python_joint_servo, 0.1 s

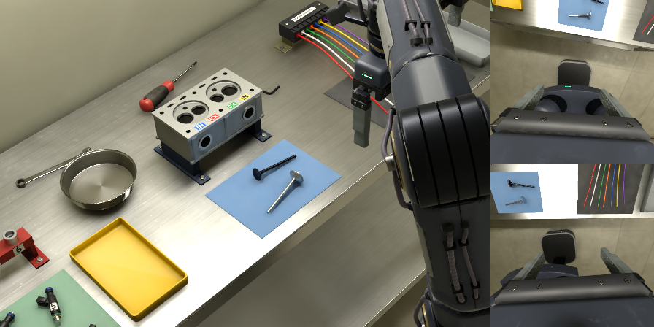R joints -1 5 15 96 -21 85 18, 387 -219 297, 0 0 -100, 0 -100 0, 110. L joints -45 10 1 95 -14 90 48, 309 46 335, 0 0 -100, -1 -100 0, 110. Torso joints 533. Base. Camera -123 760 1050, 51 -50 -70, -74 -67 -6
right.servo_j([-0.010, 0.094, 0.254, 1.675, -0.362, 1.478, 0.319])
right.gripper.move(0.110)
left.servo_j([-0.791, 0.169, 0.014, 1.664, -0.241, 1.567, 0.832])
left.gripper.move(0.110)
torso.move(0.533)
base.move(0.000, 0.000, 0.000)

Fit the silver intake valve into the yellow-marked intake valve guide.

left.servo_j([-0.749, 0.251, 0.004, 1.635, -0.239, 1.515, 0.734])
left.gripper.move(0.105)
